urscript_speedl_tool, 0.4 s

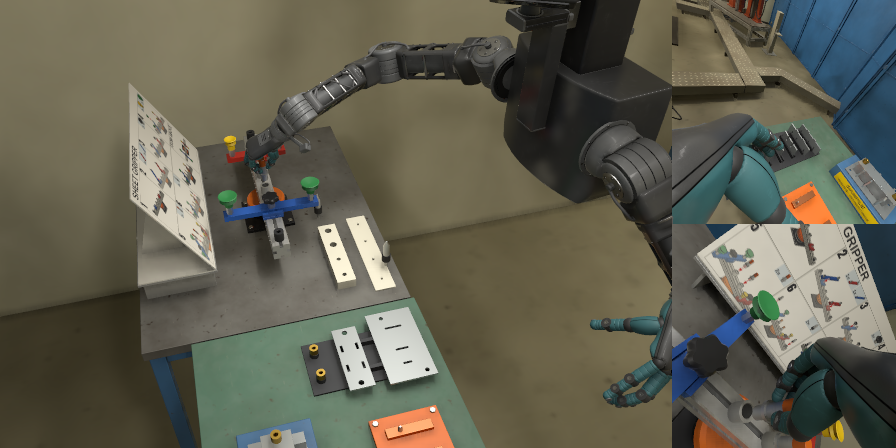R -224 997 1405, -6 91 40, -97 4 -24, 10, tips 15 35 124, 24 59 125, 6 61 125, -10 44 55. L 393 799 597, -76 62 20, 5 -24 97, 96, tips 15 12 123, 21 -106 124, 4 -106 125, -13 -107 122. Base. Camera 1202, -2 65 76, 100 3 0

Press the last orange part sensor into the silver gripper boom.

speedl(in_tool([0.017, 0.003, 0.035, -0.08, 0.09, 0.03]), a=5) # right
rq_move(255) # right
set_thumb([0.000, 0.009, -0.002]) # right
set_index([-0.003, -0.006, -0.002]) # right
set_middle([-0.002, -0.005, -0.002]) # right
set_ring([0.000, 0.000, 0.000]) # right
speedl(in_tool([0.000, 0.000, 0.000, 0.00, 0.00, 0.00]), a=5) # left
rq_move(0) # left
set_thumb([0.000, 0.000, 0.000]) # left
set_index([0.000, 0.000, 0.000]) # left
set_middle([0.000, 0.000, 0.000]) # left
set_ring([0.000, 0.000, 0.000]) # left
set_base([0.000, 0.000, 0.000])
